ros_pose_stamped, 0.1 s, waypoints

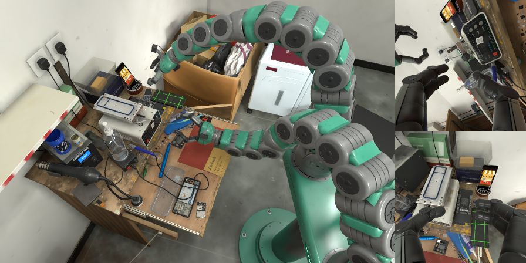R 719 -508 1078, 70 -13 -71, -18 -98 0, 50, tips 0 -34 131, 12 33 132, -12 33 132. L 606 -326 978, 93 -38 0, 22 54 -81, 45, tips 0 32 146, 12 -30 147, -12 -30 146. Camera 546 260 1786, -1 -56 -83, -100 2 0
right_pose: {position: {x: 0.7186, y: -0.5083, z: 1.0776}, orientation: {x: 0.920, y: -0.083, z: 0.382, w: 0.034}}
right_gripper: {position: 0.0496}
right_thumb: {thumb_x: 0.0000, thumb_y: -0.0341, thumb_z: 0.1311}
right_index: {index_x: 0.0115, index_y: 0.0326, index_z: 0.1318}
right_middle: {middle_x: -0.0115, middle_y: 0.0326, middle_z: 0.1317}
left_pose: {position: {x: 0.6064, y: -0.3264, z: 0.9782}, orientation: {x: -0.196, y: 0.679, z: -0.437, w: 0.556}}
left_gripper: {position: 0.0448}
left_thumb: {thumb_x: 0.0000, thumb_y: 0.0318, thumb_z: 0.1455}
left_index: {index_x: 0.0115, index_y: -0.0301, index_z: 0.1465}
left_middle: {middle_x: -0.0115, middle_y: -0.0300, middle_z: 0.1464}

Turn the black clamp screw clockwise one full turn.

finished: true
